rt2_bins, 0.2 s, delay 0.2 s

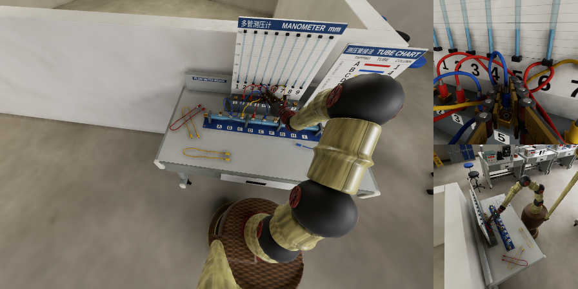R 763 -38 143, 91 36 -20, 38 -93 2, 12. Base. Camera 43 196 755, 49 5 -87, 10 -100 0

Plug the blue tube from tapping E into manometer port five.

0 125 126 128 128 128 128 255 128 128 128
